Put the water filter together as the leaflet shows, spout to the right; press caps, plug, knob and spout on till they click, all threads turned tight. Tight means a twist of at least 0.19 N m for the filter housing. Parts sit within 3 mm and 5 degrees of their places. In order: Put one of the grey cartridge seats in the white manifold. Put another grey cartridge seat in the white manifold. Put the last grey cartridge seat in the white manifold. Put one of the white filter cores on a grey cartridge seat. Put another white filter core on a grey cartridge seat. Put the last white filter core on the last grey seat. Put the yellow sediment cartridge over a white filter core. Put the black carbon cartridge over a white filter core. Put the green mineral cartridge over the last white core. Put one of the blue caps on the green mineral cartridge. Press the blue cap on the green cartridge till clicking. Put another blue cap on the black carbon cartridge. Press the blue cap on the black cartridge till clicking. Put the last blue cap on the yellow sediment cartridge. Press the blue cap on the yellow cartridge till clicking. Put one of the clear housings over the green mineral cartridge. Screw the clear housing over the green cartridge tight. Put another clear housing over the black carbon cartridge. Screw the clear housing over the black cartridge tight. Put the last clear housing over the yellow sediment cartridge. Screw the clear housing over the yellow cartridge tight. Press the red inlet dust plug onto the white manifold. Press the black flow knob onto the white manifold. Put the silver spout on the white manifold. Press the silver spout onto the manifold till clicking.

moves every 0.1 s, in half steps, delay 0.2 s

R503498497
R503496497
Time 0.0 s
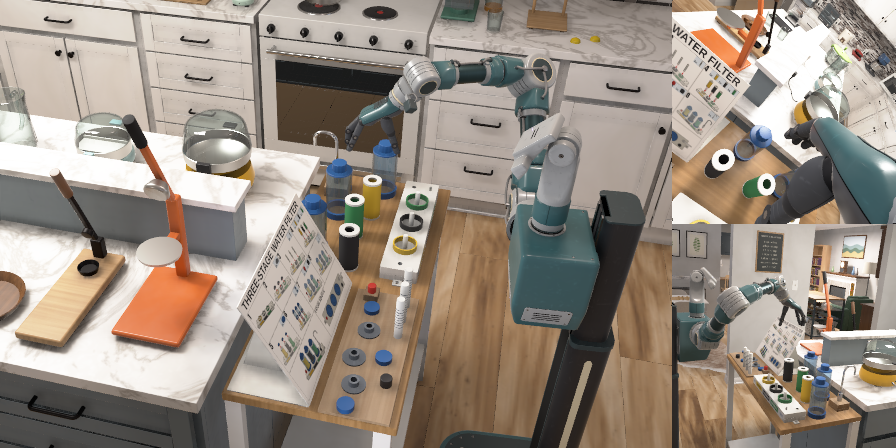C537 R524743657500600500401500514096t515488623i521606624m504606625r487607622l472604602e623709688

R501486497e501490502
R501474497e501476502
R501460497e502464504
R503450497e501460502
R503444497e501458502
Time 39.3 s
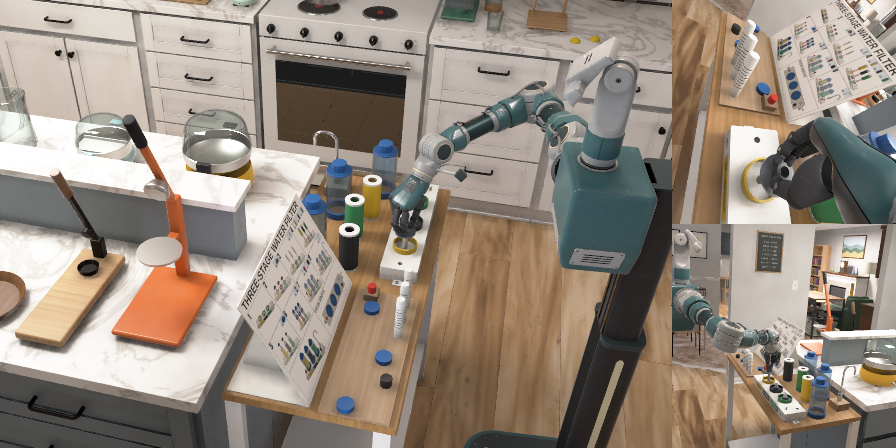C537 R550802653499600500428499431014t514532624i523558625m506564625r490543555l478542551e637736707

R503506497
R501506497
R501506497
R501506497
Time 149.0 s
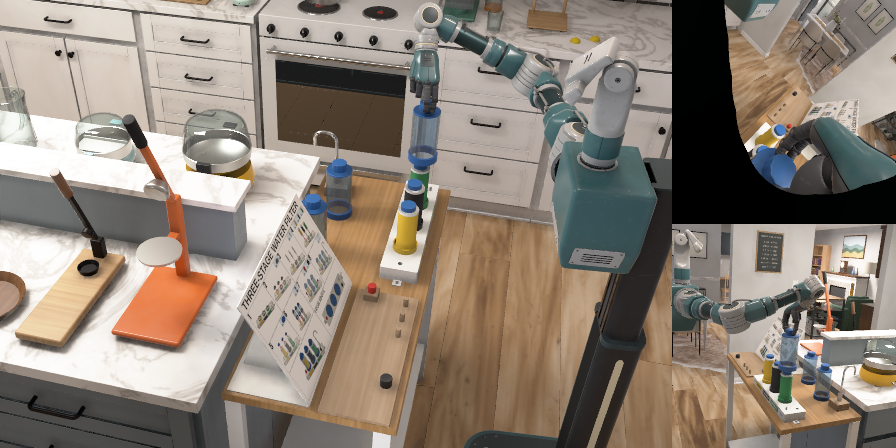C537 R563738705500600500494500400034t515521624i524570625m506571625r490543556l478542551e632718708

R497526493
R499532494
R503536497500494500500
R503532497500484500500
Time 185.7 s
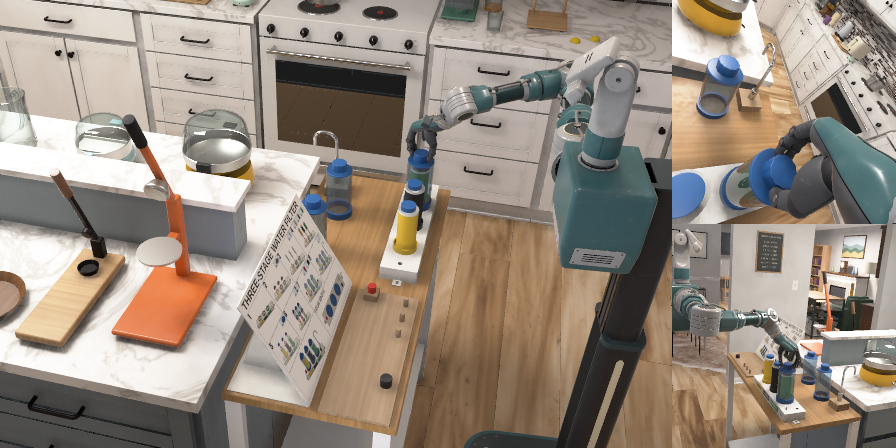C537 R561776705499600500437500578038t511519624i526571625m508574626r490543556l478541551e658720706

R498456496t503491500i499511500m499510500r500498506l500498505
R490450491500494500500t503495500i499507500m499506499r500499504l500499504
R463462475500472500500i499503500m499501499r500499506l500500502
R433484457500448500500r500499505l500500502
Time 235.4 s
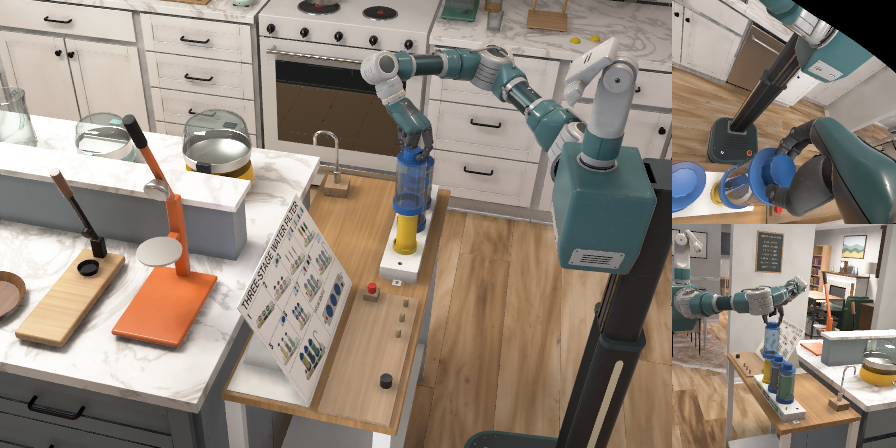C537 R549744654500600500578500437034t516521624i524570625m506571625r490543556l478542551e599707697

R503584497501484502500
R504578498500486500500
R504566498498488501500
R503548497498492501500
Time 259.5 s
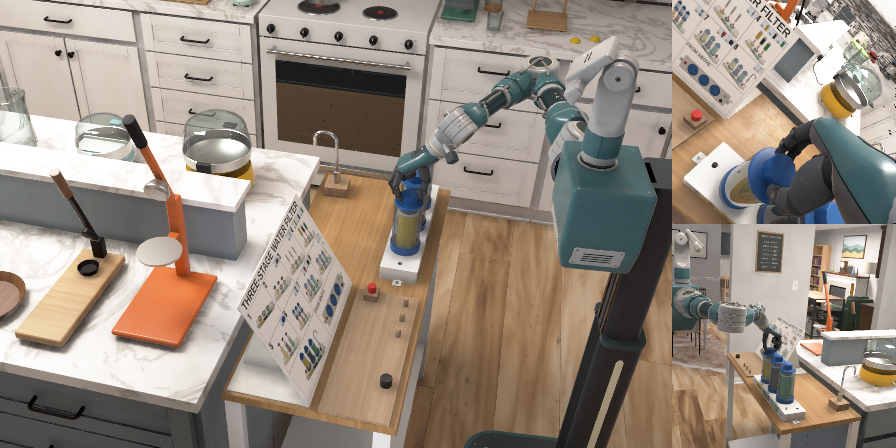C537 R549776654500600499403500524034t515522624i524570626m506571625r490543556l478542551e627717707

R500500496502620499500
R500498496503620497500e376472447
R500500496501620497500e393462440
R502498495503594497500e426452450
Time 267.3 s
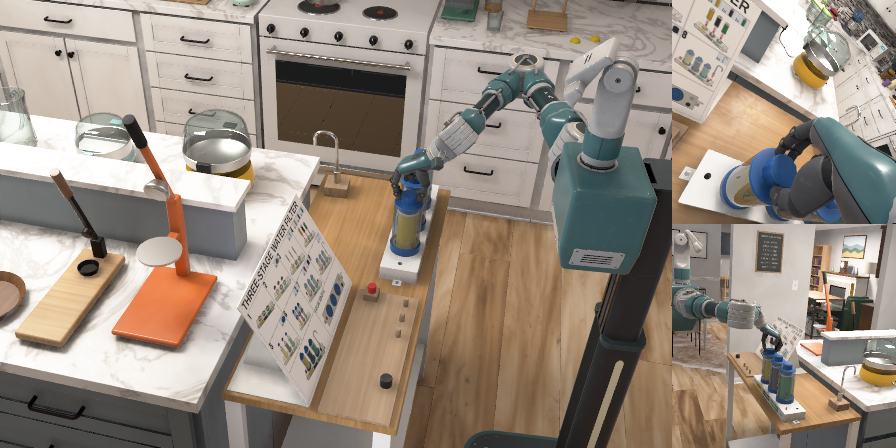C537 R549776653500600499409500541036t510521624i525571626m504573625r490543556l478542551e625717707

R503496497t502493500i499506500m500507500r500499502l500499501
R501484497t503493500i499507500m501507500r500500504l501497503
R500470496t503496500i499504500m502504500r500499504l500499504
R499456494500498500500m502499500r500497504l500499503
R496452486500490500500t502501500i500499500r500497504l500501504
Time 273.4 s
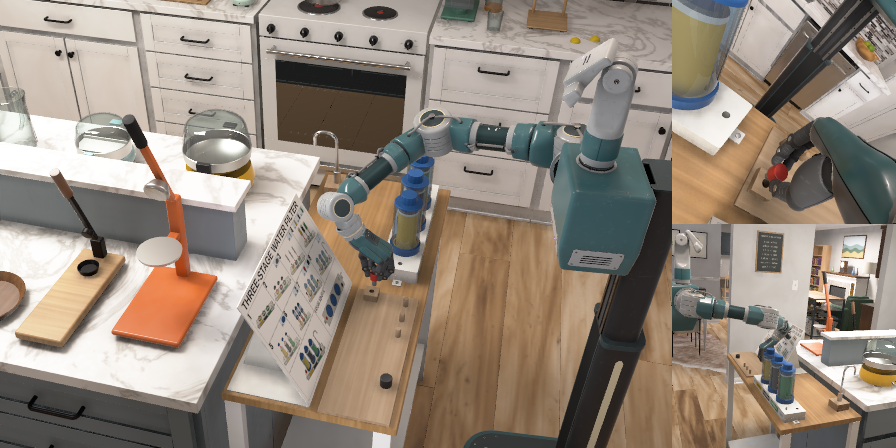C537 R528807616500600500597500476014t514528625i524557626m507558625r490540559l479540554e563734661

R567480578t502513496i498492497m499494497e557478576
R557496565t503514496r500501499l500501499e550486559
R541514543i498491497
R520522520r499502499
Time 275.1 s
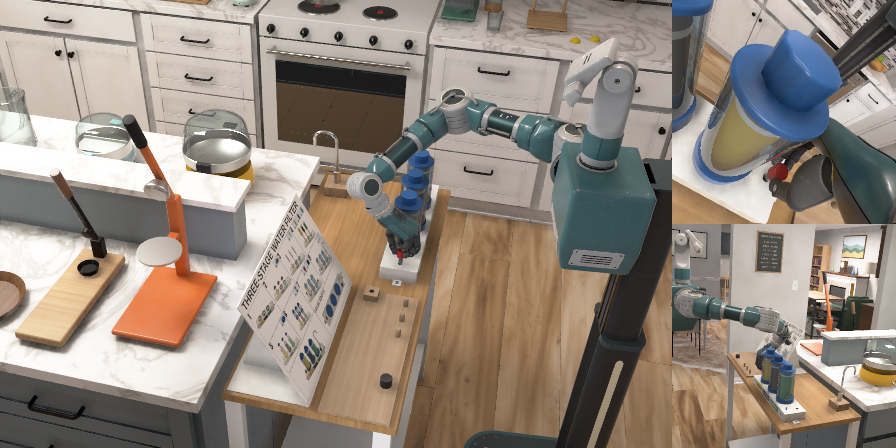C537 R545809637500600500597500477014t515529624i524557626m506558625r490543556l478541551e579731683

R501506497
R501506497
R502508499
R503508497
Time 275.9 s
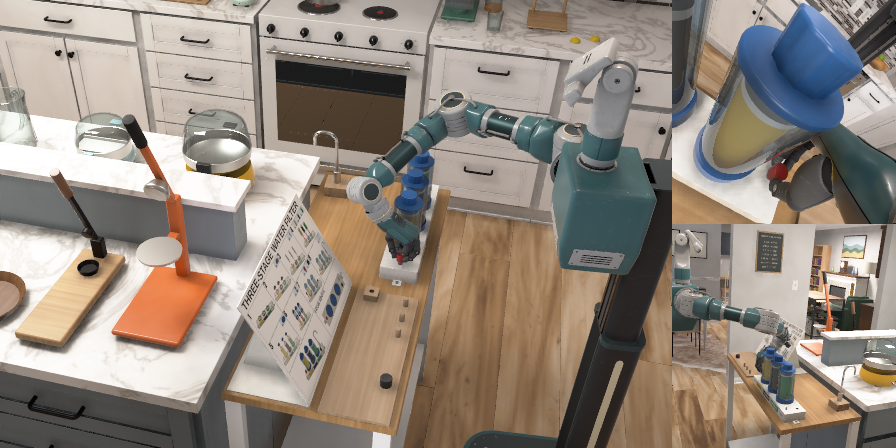C537 R545812637500600500597500477014t515529624i524557626m506558625r490543556l478541551e578733683

hold
R503502497
hold
hold
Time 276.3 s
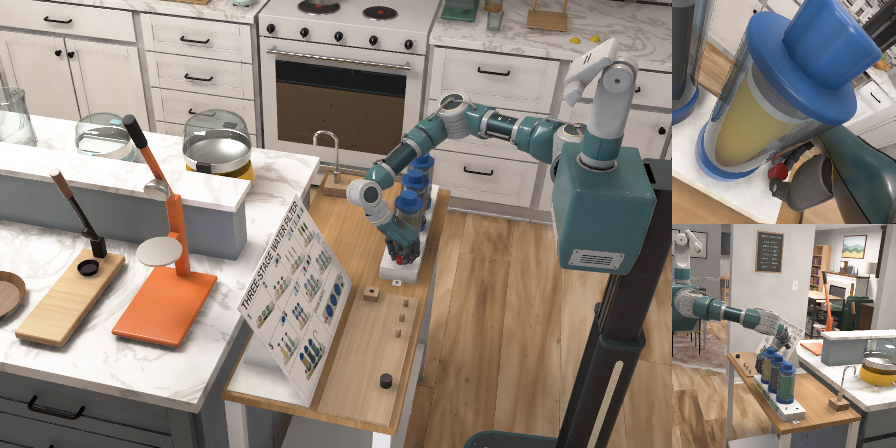C537 R545814637500600500597500477014t514529624i524557626m506558625r490543556l478541551e578734682

hold
R501500497t503518495i497488495m500494498
Rt505530488i496482492m499488494r500500501
R501502497t506540481i495477489m499482491
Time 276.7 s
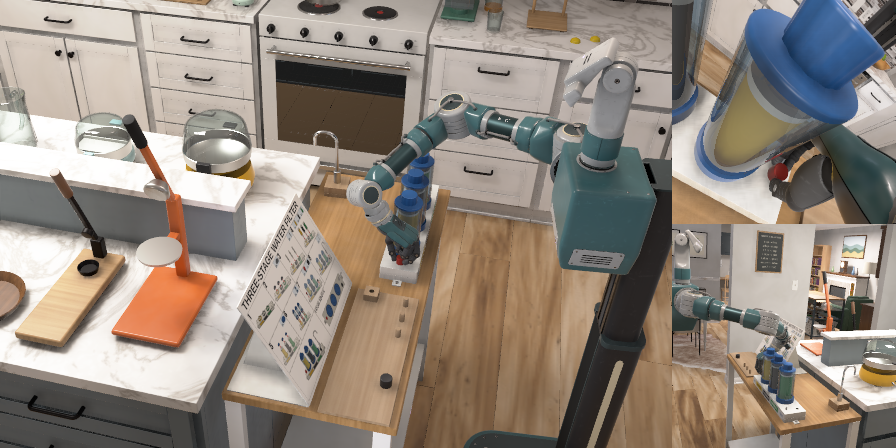C537 R545814637500600500597500477014t514529624i524557626m506558625r490543556l478541551e578734682

R502502499t507541480i495477489
R502508499i495476488m500482491r500500499
R502512499
R503516497
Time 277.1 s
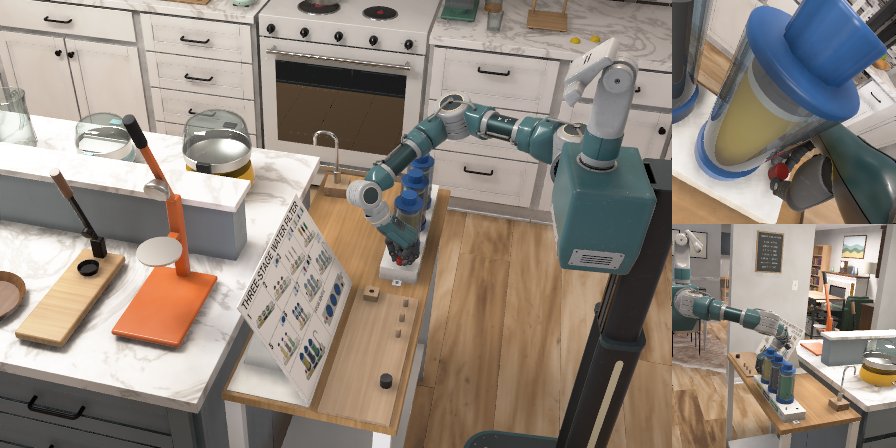C537 R545814637500600500597500477011t514531624i525556626m505557625r490543557l478541551e578734682

R502520499
R502522499
Rt506540480i495478489m500481489
R502516499
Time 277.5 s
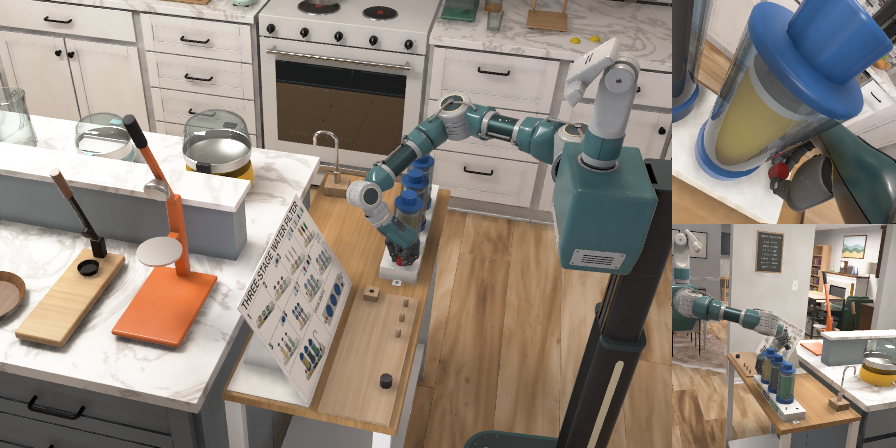C537 R545815637500600500597500477011t514531624i524557626m505557625r490543556l478541551e578734682

R502508499e500496500
R503500501
R504496500
R504494500
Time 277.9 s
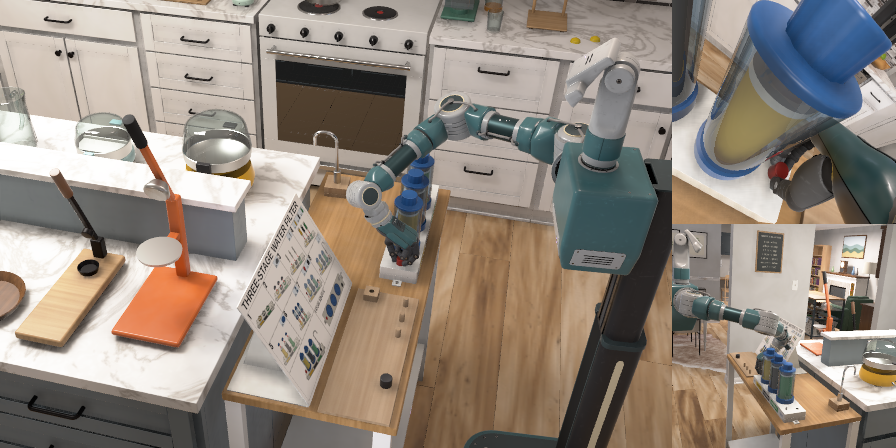C537 R545815637500600500597500476011t515531624i526556626m506558626r490543556l478541551e578734682

hold
hold
R503498497
R503498497500500500500
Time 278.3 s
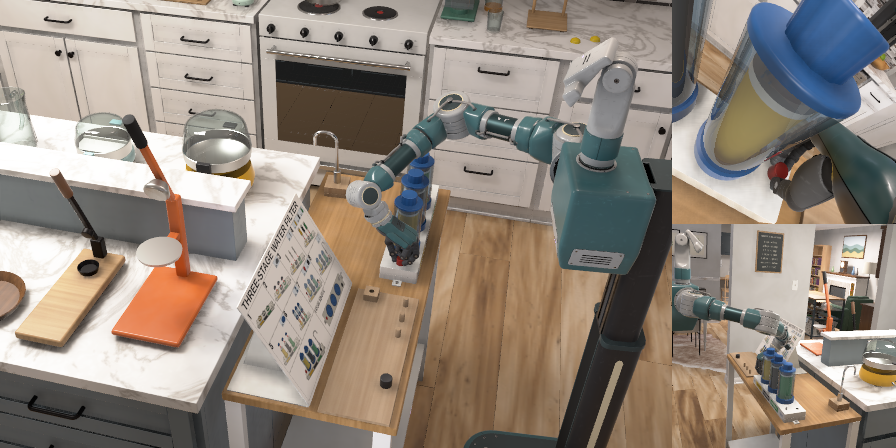C537 R545814637500600500597500477011t514531624i526556626m506558626r490543556l478541551e578734682

hold
R504498498
Rt503526491i495487495m499487494
R504496498t501505499i499498499m500498499
R503496501t500499500i500501500m500501500
Rt500499500i501501500m500502500
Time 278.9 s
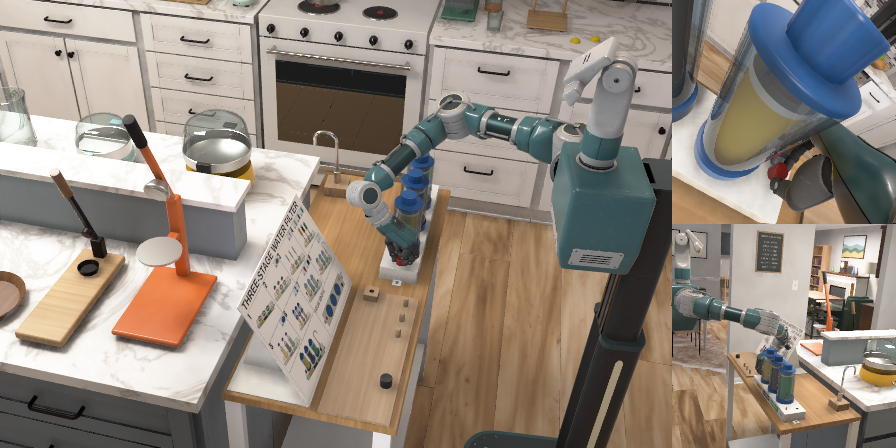C537 R545814637500600500597499476012t514530624i525557626m506558626r490543556l478541551e578734682

Rt500499500i500502500m500502500
R502498499t501499500i500502500m500502500
R501494497t501495499i500510499m500508499r500499502l500499501
R501484497t501490500i499514500m500515499r500499504l501497503
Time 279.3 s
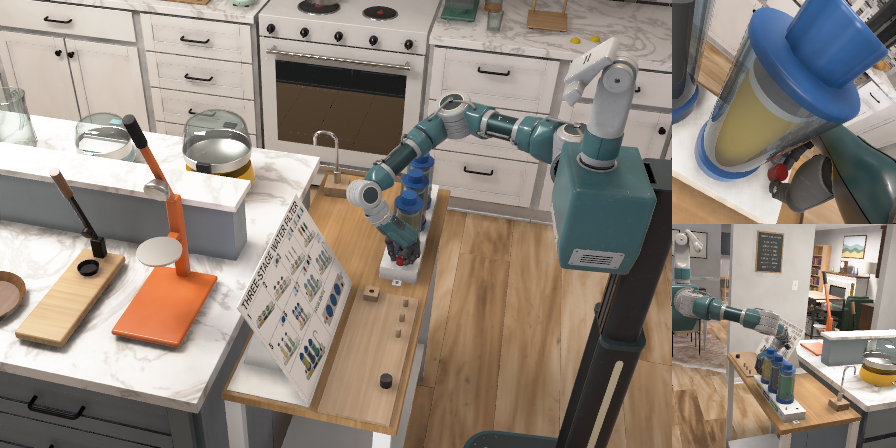C537 R545814637500600500597500476017t514527624i526558626m506560626r490543556l478541551e578733682

R502470495t501489500i499515500m500515500r500497505l501498505
R502456490t500494500i498510500m500509500r500499506
R499454472502512499500
R493470440502534499500r500501503l500500502e489492490
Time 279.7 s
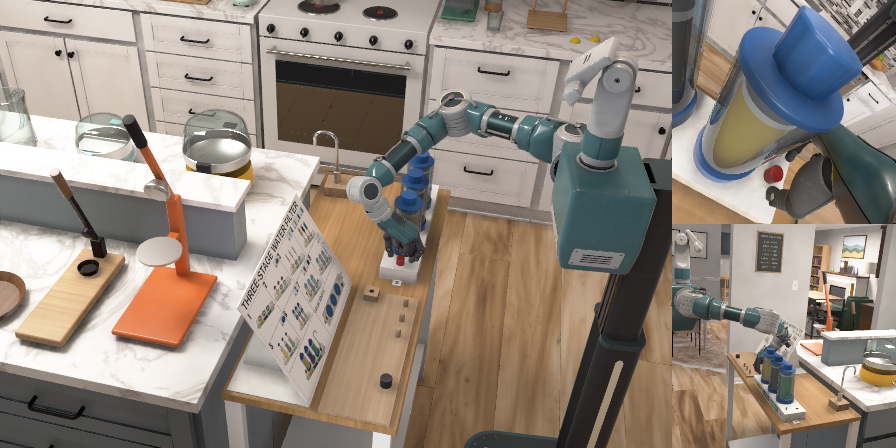C537 R545810637500600500597500476042t515517624i525574626m506575625r490540561l479539555e579732683

R488490407500554500500r500500502e484502483
R487502390500562500500r500500502l500500502e482512479
R486504384500566500500e481516478
R488504383498566501500l501500502e485514480
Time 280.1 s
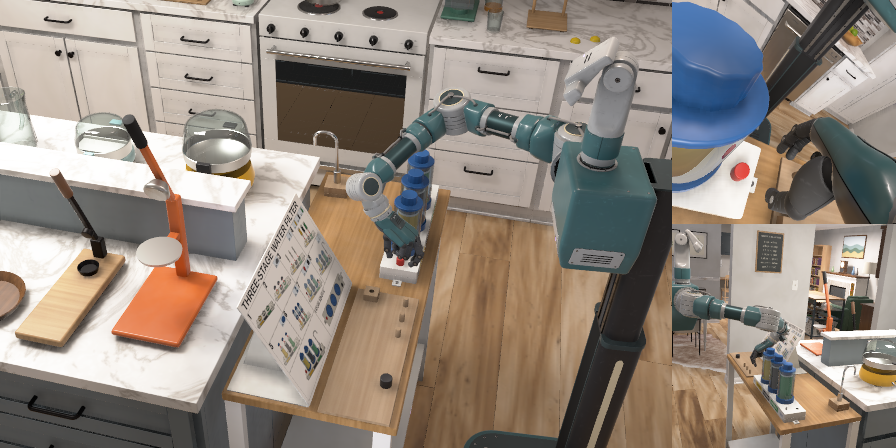C537 R543805624500600500588500453045t515517624i524577625m506577625r490540565l478539558e577730681

R488506383498566501500e484512479
R488506383498566501500e480508474
R486506382498568501500
R486506382498566501500
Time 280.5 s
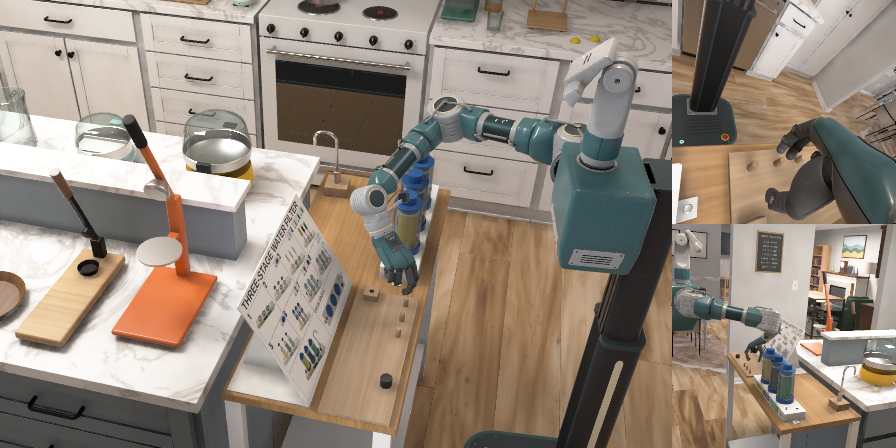C537 R540806601501600501559500419045t515517624i524577625m506577625r490540566l479539560e573733676

R488506383498566501500e467488453
R486506384499566503500
R487506390499564503500
R491506404498554501500e457442421
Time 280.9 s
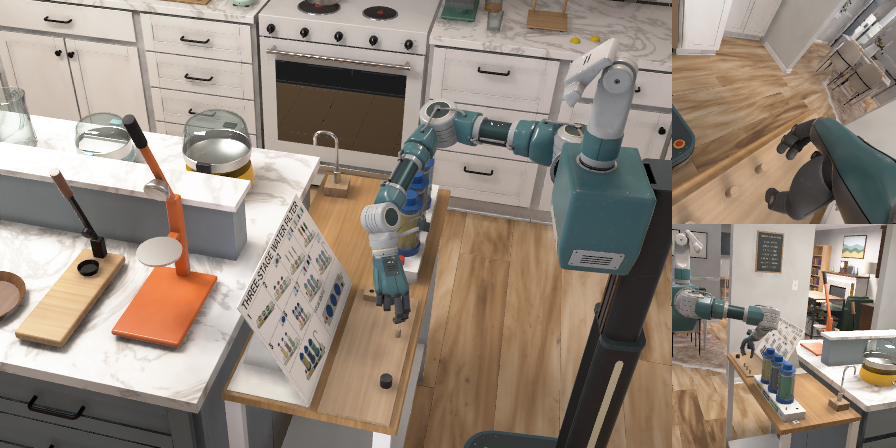C537 R537808579501600500517500401045t515517624i524577625m506577625r490540566l479539560e567732669

R493504418500546500500e461428410
R492504427501542502500e469446413
R495504428501540502500e479494437
R494502426498540501500e485540456
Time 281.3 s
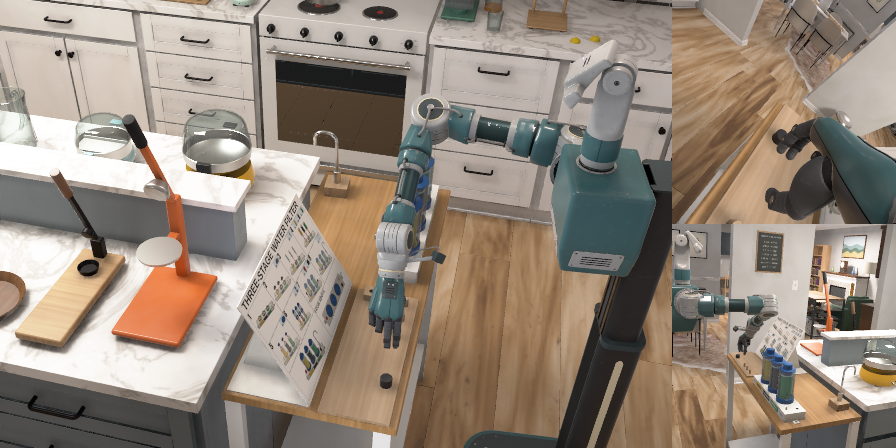C537 R534809561501600500480501402045t515517624i524577625m506577625r490540566l479539560e559721653

R492506427498542501500
R492516432498542501500e496586460
R491522439499536503500e499578457
R497534462500522500500e502558469
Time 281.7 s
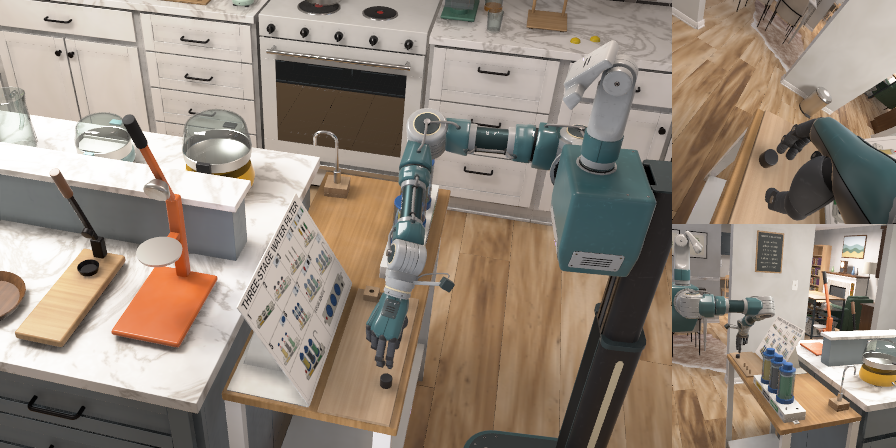C537 R532810546501600500454500411045t515517624i524577625m506577625r490540566l479539560e555725642

R499532483e502532484
R502518499e502518495
Re501504502
hold
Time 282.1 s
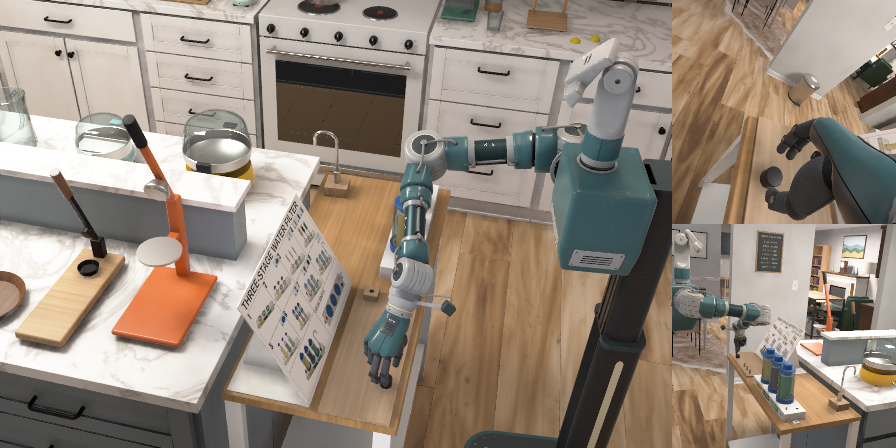C537 R531816540501600500443500418045t515517624i524577625m506577625r490540566l479539560e555736636

hold
hold
R497514499t500505500i500495500m500495500
R496526500
R497530499i500495500m500495500
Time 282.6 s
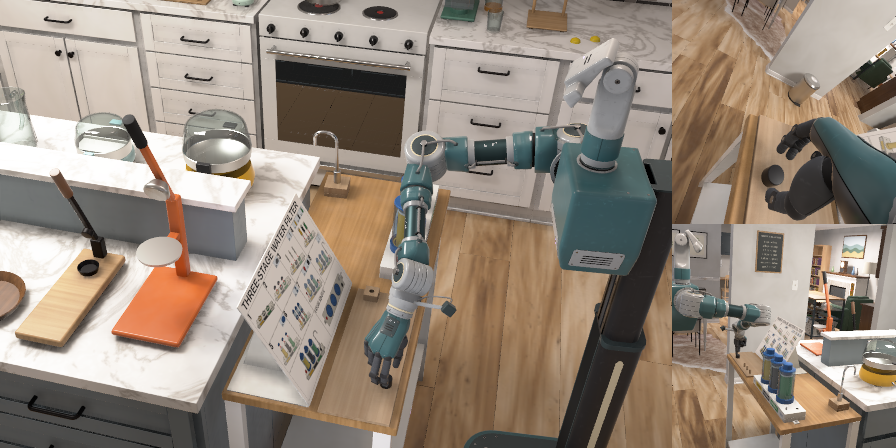C537 R531816540501600499443500418045t515517624i524577625m506577625r490540566l479539560e555737636

R501522497t500503500i500495500m500495500
Rt500503500i500495500m500495500
R504504498t500503500i500495500m500495500
Rt500503500i500495500m500495500
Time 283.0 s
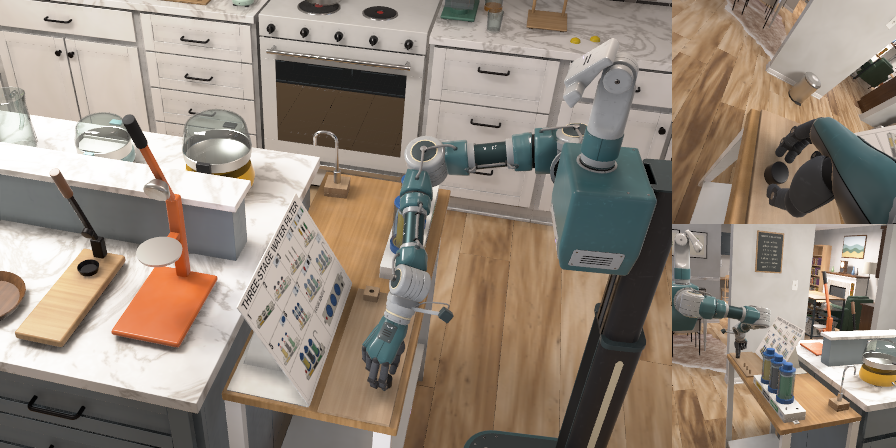C537 R530821540501600500443500418034t515522624i524570625m506571625r490540566l479539560e556740635

Rt500503500i500495500m500495500
Rt500504500i500495500m500495500
Rt500501500i500495500m501500500
Rt500499500i500495500
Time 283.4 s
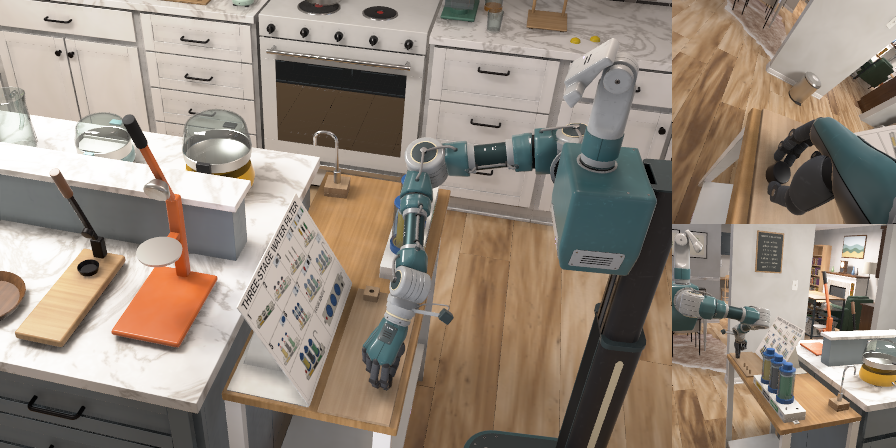C537 R530822540501600500443500418024t515525624i524564625m506564625r490540566l479539560e556740635

Rt500503499i499499499m500498499
Rt501510498i499498498m499495498r500500498l500500499
R502500499501502502500t501509499i499499499r500500497l500500497
Rt501509499i500497500m500496499
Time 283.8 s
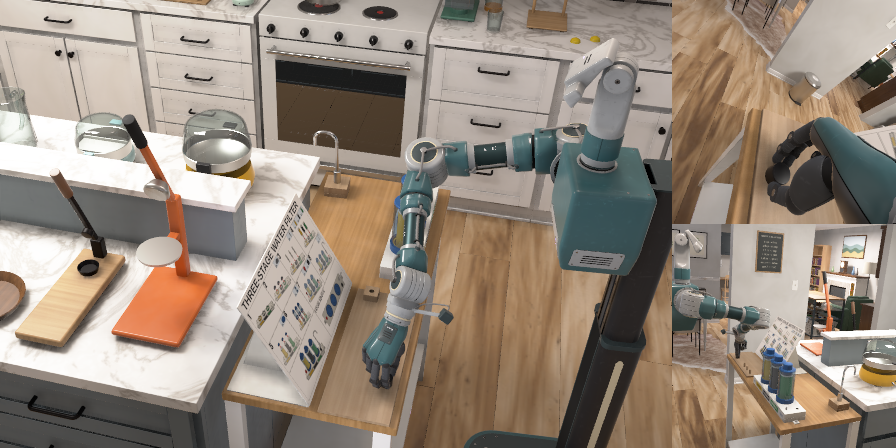C537 R530822540501600500443500418023t515524624i524560626m507564625r490540566l479539560e556740635

R502494499t501509498i499496499m500495498r500500497l501500497
R502482499t500510497i499495498m500494498r500500497
R506464513500502500500t500511497i499494498m500493498l501501498
R512448536500506500500r500500497l500500498
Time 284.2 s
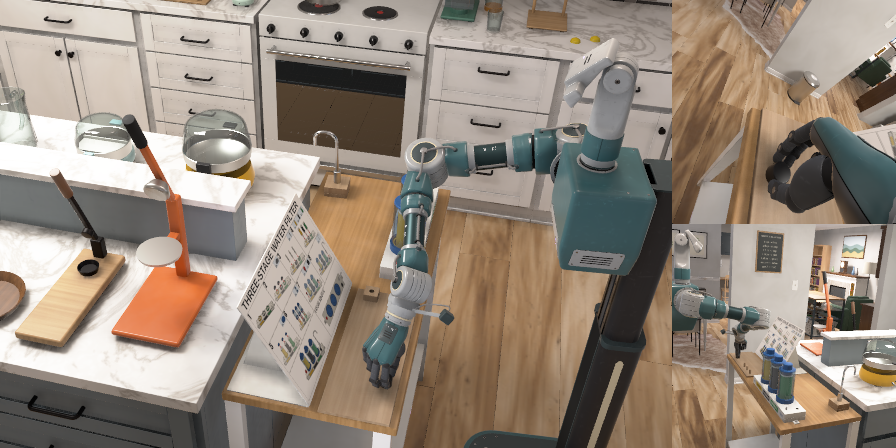C537 R530821540500600500442500418021t515527624i524561626m506563625r490540563l479539557e556740635

R516440563500510500500l500500498e508458568
R521438583500514500500e516458582
R524440594500518500500t501513497m500492497r500501498l500501498e525458592
R525442598502518499500t501514497i499494498r500501498e532458593
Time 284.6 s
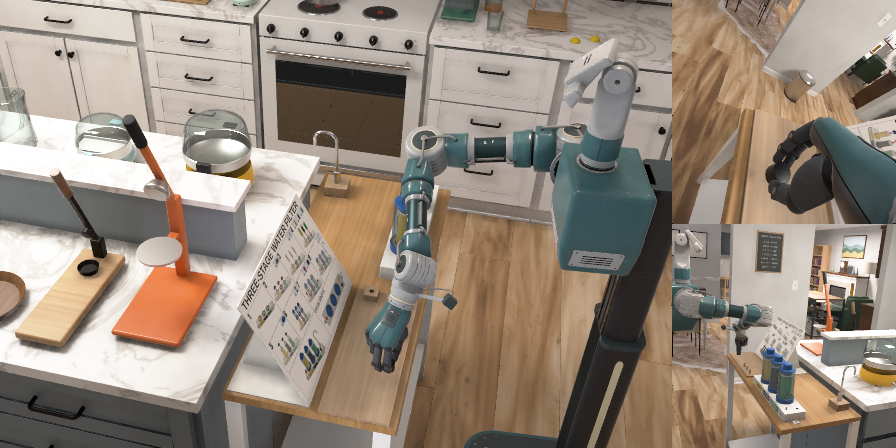C537 R532812547500600500439500420020t515527624i524561625m506563626r490540559l479539554e557735643

R525442596501518497500t501515496i499493498e539456594
R524442594501518497500r500501499l500501499e546458591
R525442596502518499500m499491496e554460588
R525440596502518499500r499501499l500501499
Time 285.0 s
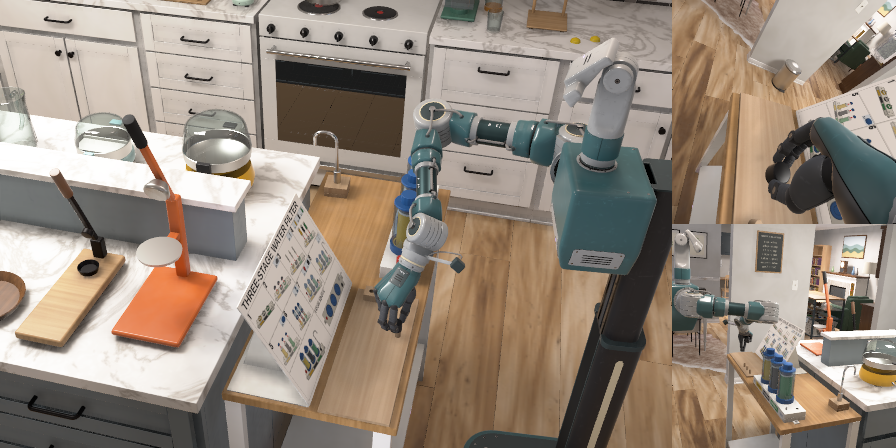C537 R536800566500600499430499429020t515527624i524560625m507563626r490541557l479540552e563727662

R525442596502518499500
R522442595502518499500e577456582
R522442595502518499500e586456578
R525442596502518499500e597462573
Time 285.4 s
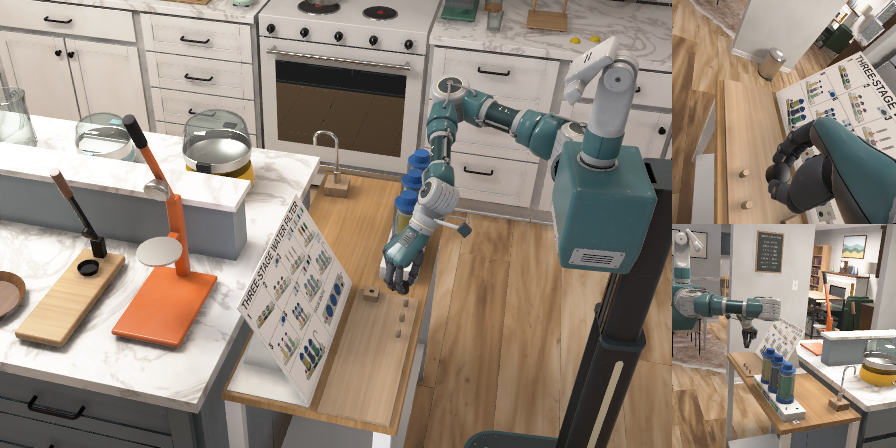C537 R541788586500600499421499438019t515527624i524560625m506562625r490542556l478541551e575719680

R525442596502518499500e607472571
R525438596502518499500
R523440597501518497500
R523444597502518499500
